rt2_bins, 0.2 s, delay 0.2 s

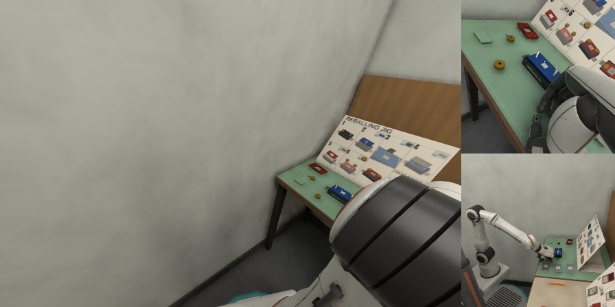R 319 -399 -1, 9 16 -98, 78 -62 -3, 7, tips 24 46 155, 25 88 157, 8 61 105, -14 57 93, -30 55 85. Base. Camera 27 140 589, 82 -14 -56, -17 -99 0

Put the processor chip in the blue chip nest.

0 128 128 128 128 128 128 255 127 130 128 128 126 128 128 128 128 128 128 128 128 128 128 128 128 128
